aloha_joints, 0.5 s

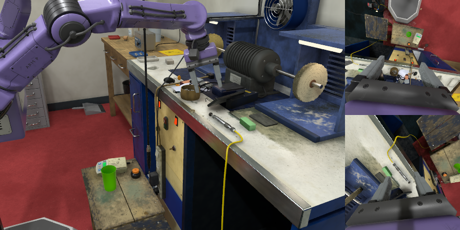R joints 136 16 21 57 125 81 102, 675 -294 1011, 27 -6 -96, -86 43 -27, 61. L joints 158 -5 33 48 47 -142 86, 466 54 1226, 0 0 -100, 0 100 0, 94. Torso joints 620. Camera 230 -1045 1301, 36 84 -41, 92 -40 1
[2.756, -0.092, 0.583, 0.846, 0.823, -2.480, 1.494, 1.00, 2.378, 0.282, 0.369, 0.999, 2.178, 1.419, 1.779, 0.65, 0.620]

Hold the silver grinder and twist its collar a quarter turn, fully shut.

[2.756, -0.092, 0.583, 0.846, 0.825, -2.481, 1.495, 1.00, 2.051, 0.223, 0.505, 0.732, 2.181, 1.234, 1.445, 0.58, 0.620]
